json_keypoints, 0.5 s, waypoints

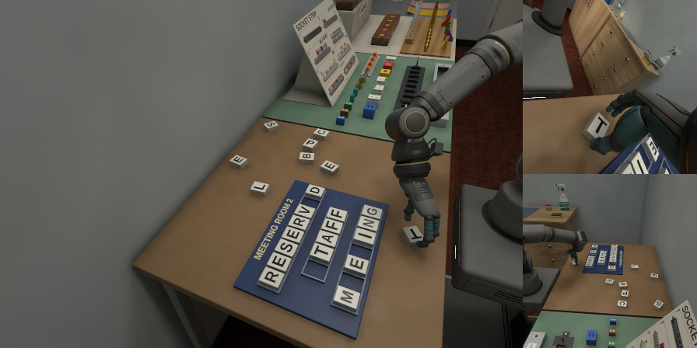R 282 181 35, 0 0 -100, -55 83 0, 51, tips 13 7 104, 18 71 105, 3 71 105. Base. Camera 361 676 556, 36 -67 -65, -90 -43 -6
{"arm": {"points": [281.8, 181.1, 155.3, 301.4, 151.7, 35.2, 261.9, 210.9, 35.4], "thumb": [12.6, 7.4, 104.5], "index": [17.9, 70.9, 105.4], "middle": [3.1, 71.4, 105.1]}, "base": [0.0, 0.0, 0.000]}

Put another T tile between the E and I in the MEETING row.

{"arm": {"points": [282.5, 180.3, 139.4, 297.6, 158.0, 19.3, 267.3, 203.3, 19.5], "thumb": [12.7, 15.1, 104.5], "index": [17.8, 65.9, 105.4], "middle": [3.1, 67.5, 105.2]}, "base": [0.0, -0.1, 0.000]}
